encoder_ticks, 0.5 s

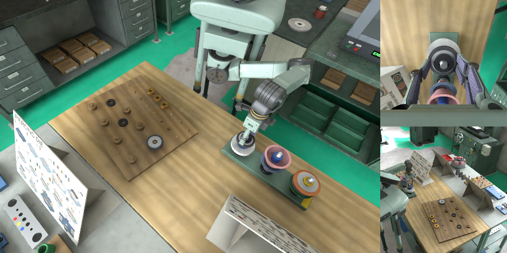R joints -93 108 64 110 62 106 82, 560 219 149, 0 0 -100, -95 31 0, 58. Torso joints 582. Base. Camera 1059 138 835, -54 -17 -82, -37 93 5
987,3282,2777,3305,2759,3256,2986,58,582,0,0,2048

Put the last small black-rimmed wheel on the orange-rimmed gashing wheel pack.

997,3302,2757,3292,2734,3269,2973,58,582,0,0,2048
